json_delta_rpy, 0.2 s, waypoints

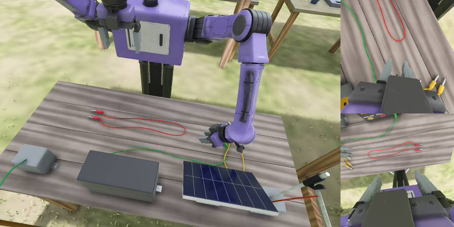R 357 -31 422, 0 0 -100, 0 -100 0, 94. L 450 319 81, -30 -44 -85, -83 56 0, 30. Base. Camera 864 178 772, -60 -3 -80, -14 99 6

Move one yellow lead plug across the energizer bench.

{"right": {"position": {"x": -0.2, "y": 0.1, "z": 0.1}}, "left": {"position": {"x": -6.8, "y": 37.6, "z": 0.1}, "rotation": {"roll": 0.1, "pitch": 0.5, "yaw": -11.2}}, "base": {"forward": -0.1, "left": 0.0, "turn_left": 0.0}}
